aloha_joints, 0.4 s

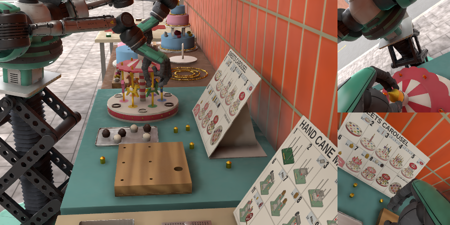R joints 112 54 -103 104 74 -60 46, 570 -176 189, 0 0 -100, 98 19 0, 21, tips 13 20 124, 21 55 126, 7 57 125, -10 40 66, -22 39 59. L joints 114 39 -103 85 140 -100 -104, 434 140 222, 0 0 -100, 88 48 0, 18, tips 16 -33 124, 24 -67 125, 6 -65 125, -10 -43 56, -22 -42 51. Torso joints 258. Base. Camera 858 -1389 573, -19 91 -37, 98 20 -1
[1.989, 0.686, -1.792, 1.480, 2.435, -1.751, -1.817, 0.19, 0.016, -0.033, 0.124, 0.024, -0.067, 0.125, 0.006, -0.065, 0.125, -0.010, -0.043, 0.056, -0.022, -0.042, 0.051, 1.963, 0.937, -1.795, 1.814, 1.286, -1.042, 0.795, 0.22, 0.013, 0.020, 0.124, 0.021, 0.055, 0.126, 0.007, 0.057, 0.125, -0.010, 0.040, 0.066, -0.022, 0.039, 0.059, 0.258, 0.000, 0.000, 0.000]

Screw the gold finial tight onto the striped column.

[2.070, 0.466, -1.910, 1.423, 2.323, -2.019, -2.481, 0.04, 0.016, -0.059, 0.113, 0.022, -0.056, 0.122, 0.006, -0.052, 0.120, -0.010, -0.044, 0.056, -0.021, -0.041, 0.051, 1.961, 0.940, -1.796, 1.817, 1.284, -1.039, 0.796, 0.22, 0.013, 0.020, 0.124, 0.021, 0.055, 0.126, 0.007, 0.057, 0.125, -0.010, 0.040, 0.066, -0.021, 0.039, 0.059, 0.259, 0.000, 0.000, 0.000]
